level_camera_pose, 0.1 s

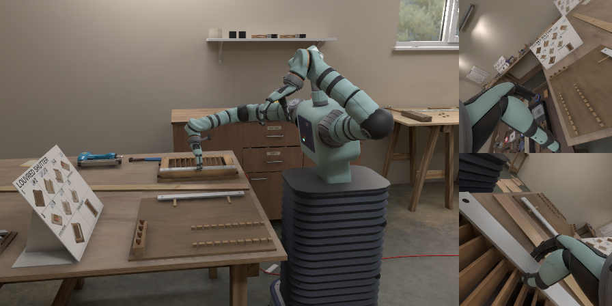R -147 582 1772, 2 100 -1, 13 -1 -99, 29, tips 13 18 104, 20 60 106, 6 60 105. L 144 241 1204, 0 100 0, 89 0 45, 81, tips 13 10 103, 18 -89 104, 3 -90 105. Base. Camera 1441, 0 28 96, 100 0 0
R463645693502600499513499401029t500500500i500500500m500500500 L536560551500600500589500545081t500500500i500500500m500500500 B500500500

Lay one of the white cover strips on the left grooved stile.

R463646693502600499513499401034t500497500i500503500m500503500
